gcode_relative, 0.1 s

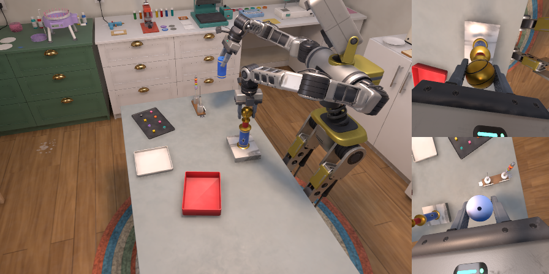R 441 -351 1109, 43 -2 -90, -5 -100 0, 44. L 430 -30 1005, 0 0 -100, -98 18 0, 51. Base. Camera 906 974 1787, -21 -74 -64, -96 28 0

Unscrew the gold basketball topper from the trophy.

T1 G91 G1 X0.0 Y0.0 Z0.0 A0.0 B0.0 C0.0 S34.2
T2 G91 G1 X-0.1 Y-0.4 Z0.0 A-0.1 B0.0 C0.2 S66.5
